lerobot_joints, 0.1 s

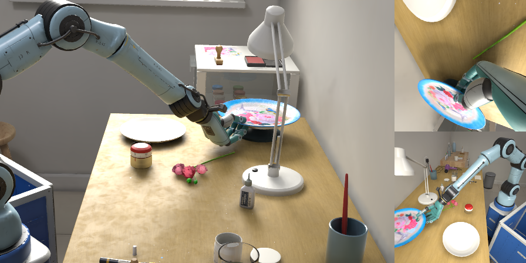R joints -79 0 55 76 -48 -6 -146, 395 796 69, -1 100 0, 14 0 -99, 3, tips 18 45 148, 25 67 149, 5 65 149, -15 61 144, -33 63 130. Camera 1479 -583 727, -63 68 -37, 73 69 3
{"j1.pos": -78.8, "j2.pos": -0.4, "j3.pos": 55.5, "j4.pos": 75.8, "j5.pos": -47.6, "j6.pos": -6.1, "j7.pos": -146.2, "grip.pos": 3, "thumb_x.pos": 18.0, "thumb_y.pos": 44.8, "thumb_z.pos": 147.9, "index_x.pos": 24.6, "index_y.pos": 66.8, "index_z.pos": 149.3, "middle_x.pos": 4.6, "middle_y.pos": 65.0, "middle_z.pos": 148.9, "ring_x.pos": -15.2, "ring_y.pos": 60.7, "ring_z.pos": 144.2, "little_x.pos": -33.0, "little_y.pos": 63.1, "little_z.pos": 130.1}

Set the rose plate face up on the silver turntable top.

{"j1.pos": -78.7, "j2.pos": -1.1, "j3.pos": 56.5, "j4.pos": 75.4, "j5.pos": -48.2, "j6.pos": -6.2, "j7.pos": -145.5, "grip.pos": 8, "thumb_x.pos": 18.0, "thumb_y.pos": 40.8, "thumb_z.pos": 146.9, "index_x.pos": 23.6, "index_y.pos": 69.8, "index_z.pos": 148.4, "middle_x.pos": 4.6, "middle_y.pos": 69.0, "middle_z.pos": 147.9, "ring_x.pos": -15.3, "ring_y.pos": 64.7, "ring_z.pos": 144.2, "little_x.pos": -33.0, "little_y.pos": 67.1, "little_z.pos": 130.1}
